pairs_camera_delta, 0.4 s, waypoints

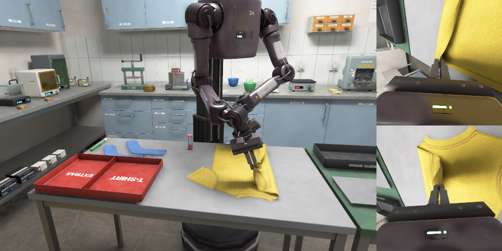R 252 155 903, 37 90 23, -91 30 28, 4. L 366 87 1190, 65 75 13, -74 59 34, 4. Base. Camera 509, -2 -95 -32

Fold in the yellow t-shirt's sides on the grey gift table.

R: position x=-15 y=+20 z=+9 rotation rx=-0.4 ry=+0.4 rz=-0.8 grip=+1 | L: position x=-4 y=+6 z=+2 rotation rx=-0.2 ry=+0.5 rz=-1.6 grip=-4
